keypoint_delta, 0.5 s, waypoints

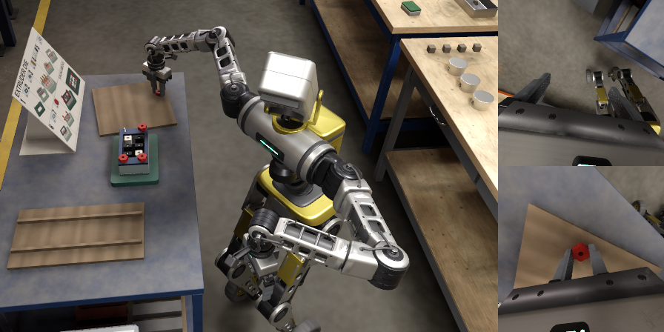R -289 1289 1692, 1 100 0, 84 -1 -54, 29. L 87 1139 739, 0 100 -1, -38 1 93, 110. Base. Camera 1320, 4 71 71, 100 -6 0

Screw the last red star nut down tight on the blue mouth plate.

R501465495523500484473500516 L502500499500498502497501501 B500500500
